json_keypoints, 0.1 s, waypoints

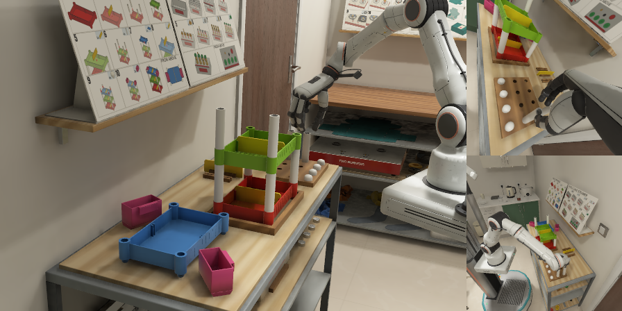R 636 -66 165, 1 4 -100, 38 92 4, 35, tips 21 38 176, 33 95 178, 9 94 177, -14 57 94, -30 55 84. Base. Camera -497 1471 667, 66 -68 -31, -71 -71 3
{"arm": {"points": [634.3, -71.4, 284.8, 625.1, -91.9, 163.7, 646.3, -41.0, 166.1], "thumb": [21.5, 38.0, 176.0], "index": [33.2, 94.8, 177.9], "middle": [8.7, 94.3, 177.4], "ring": [-14.1, 56.9, 93.7], "little": [-30.1, 55.3, 84.4]}, "base": [0.0, 0.0, 0.000]}

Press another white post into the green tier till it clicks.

{"arm": {"points": [635.6, -72.0, 277.4, 625.7, -92.3, 156.3, 646.9, -41.4, 158.7], "thumb": [21.6, 38.0, 176.1], "ring": [-14.2, 56.9, 93.1], "little": [-29.6, 55.3, 84.3]}, "base": [-0.1, -0.2, 0.000]}
